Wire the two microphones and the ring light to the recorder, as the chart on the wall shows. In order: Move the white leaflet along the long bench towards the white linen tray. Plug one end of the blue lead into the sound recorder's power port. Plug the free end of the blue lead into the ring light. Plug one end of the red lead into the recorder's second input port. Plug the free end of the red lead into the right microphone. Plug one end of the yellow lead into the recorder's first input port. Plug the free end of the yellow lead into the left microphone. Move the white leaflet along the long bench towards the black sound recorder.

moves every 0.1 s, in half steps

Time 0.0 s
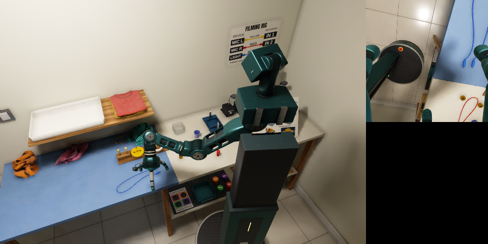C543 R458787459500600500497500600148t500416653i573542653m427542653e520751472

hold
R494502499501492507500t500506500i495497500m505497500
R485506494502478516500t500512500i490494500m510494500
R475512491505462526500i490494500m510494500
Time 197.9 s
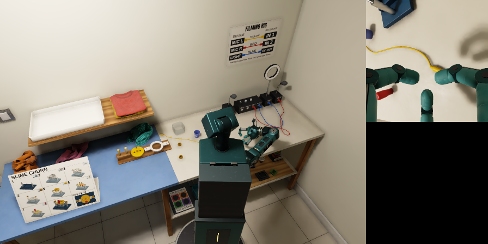C543 R604829566448579532567561458026t500479636i518511636m481511636e596806498

R470500513500494500500 B500500482
R470500513500492500500 B500500481
R468500515500492500500 B500500481
R467500516500494500500 B500500481
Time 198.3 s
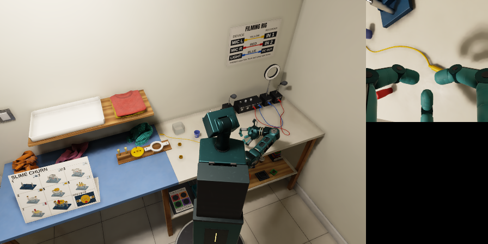C543 R605829565448579532567561458026t500479636i518511636m481511636e597806498

R465500517500494500500 B500500480
R465500517500492500500 B500500479
R467498516500492500500 B500500479
R464500516500492500500 B500500479
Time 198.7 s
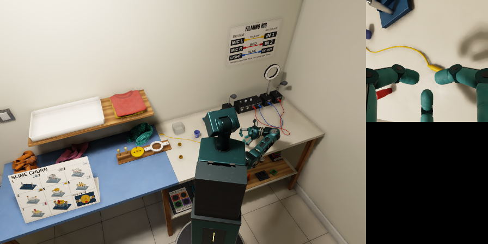C543 R605829565448579532567561458026t500479636i518511636m482511636e598807497

R462500517500492500500 B500500478
R461500518500492500500 B500500478
R461500518501492502500 B500500478
R461500518501492502500 B500500478
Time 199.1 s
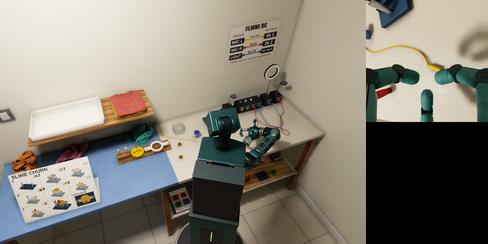C543 R606829565448579533567561457026t500479636i518511636m482511636e598808496

R462500520500490500500 B500500477
R462500520500490500500 B500500477
R459498519500492500500 B500500477
R458500518500492500500 B500500476
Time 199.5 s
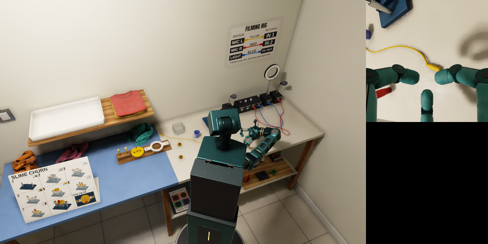C543 R606829565449579533567561457026t500479636i518511636m482511636e599809496

R459500519500490500500 B500500476
R458500520500490500500 B500500476
R458500520500492500500 B500500476
R458500520500492500500 B500500475
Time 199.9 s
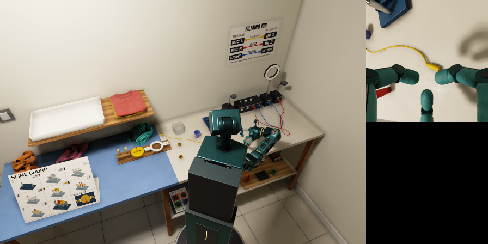C543 R607829564449579533567561457026t500479636i518511636m481511636e600810495

R458498520500490500500 B500500475
R458500520501490502500 B500500475
R456500522501490502500 B500500475
R456500522500490500500 B500500475
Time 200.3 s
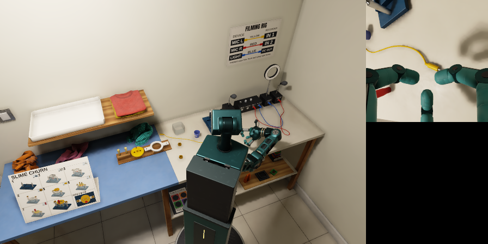C543 R607829564449579533566561457026t500479636i518511636m481511636e601810495

R456500522500490500500 B500500475
R455500520500490500500 B500500475
R453500521500490500500 B500500475
R456500522500490500500 B500500475
